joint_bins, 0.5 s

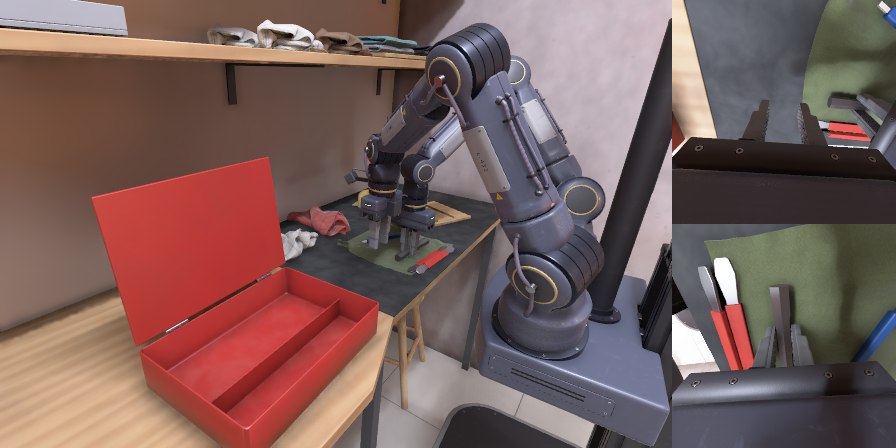R joints -17 40 11 109 -36 47 -30, 404 -48 20, 0 0 -100, 99 -12 0, 17. L joints -17 31 7 103 -27 57 35, 430 85 87, 0 0 -100, -9 -100 0, 34. Torso joints 440. Base. Camera 57 845 471, 51 -77 -38, -83 -56 2

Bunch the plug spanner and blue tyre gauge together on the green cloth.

128 129 128 128 128 127 128 74 128 128 128 128 128 128 128 79 128 128 128 128
